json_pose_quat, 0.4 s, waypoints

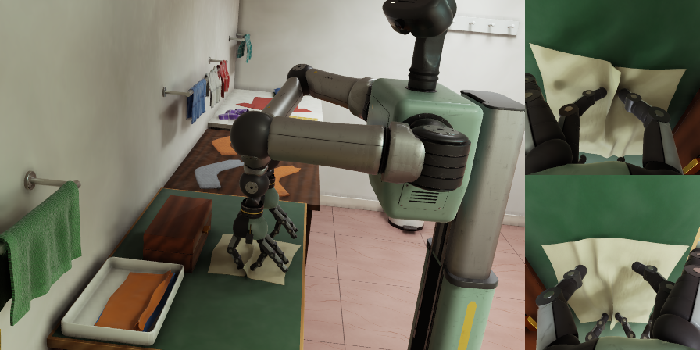R 381 -270 39, 1 1 -100, -100 8 -1, 68, tips 0 -49 146, 23 103 129, 0 37 147, -23 102 129. L 410 -103 19, 1 0 -100, 100 -7 1, 16, tips 0 18 145, 23 -103 129, 0 -16 147, -23 -102 129. Base. Camera 403 1212 733, -1 -94 -33, -100 -2 8
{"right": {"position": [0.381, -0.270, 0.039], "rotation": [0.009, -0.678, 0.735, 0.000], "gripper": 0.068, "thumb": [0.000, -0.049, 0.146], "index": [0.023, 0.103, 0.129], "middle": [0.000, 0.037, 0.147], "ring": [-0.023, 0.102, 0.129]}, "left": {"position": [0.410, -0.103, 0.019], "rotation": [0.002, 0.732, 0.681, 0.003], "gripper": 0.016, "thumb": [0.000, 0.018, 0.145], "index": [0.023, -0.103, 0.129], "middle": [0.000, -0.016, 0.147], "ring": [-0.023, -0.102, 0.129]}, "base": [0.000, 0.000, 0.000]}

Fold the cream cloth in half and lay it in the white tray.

{"right": {"gripper": 0.045, "thumb": [0.000, -0.035, 0.145], "middle": [0.000, 0.026, 0.146]}, "left": {"position": [0.409, -0.103, 0.017], "rotation": [0.000, 0.733, 0.681, 0.001], "gripper": 0.009, "thumb": [0.000, 0.018, 0.144], "middle": [0.000, -0.008, 0.147], "ring": [-0.023, -0.102, 0.130]}}
